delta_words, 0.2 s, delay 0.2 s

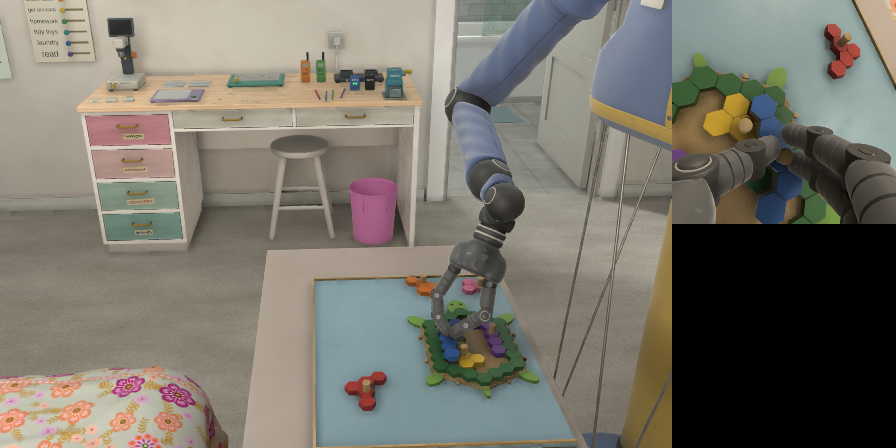R 216 762 1129, -40 84 -36, -89 -27 36, 2, tips 0 -14 176, 15 6 176, -15 14 179. Camera 833, 0 43 90, 100 1 0

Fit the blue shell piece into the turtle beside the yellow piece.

R down 5 away 1 tipnear 1 ccw 1 tipright 2 close 2t500504498i500500501m500493498
